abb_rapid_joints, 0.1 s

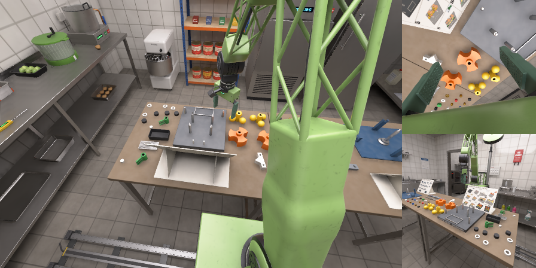R joints -17 25 125 -1 30 -124, 641 174 322, 0 -1 -100, 63 78 -1, 104. Torso joints 816. Base. Camera 16 205 872, 64 9 -77, 13 -99 0
MoveAbsJ [-16.8,25.4,124.7,-0.7,30.2,-123.6], vmax, fine, tool0;
g_MoveTo 104.0;
Set_torso [815.6];
Set_base [0.0,0.0,0.0];

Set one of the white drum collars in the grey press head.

MoveAbsJ [-18.1,28.0,121.1,0.1,30.5,-140.5], vmax, fine, tool0;
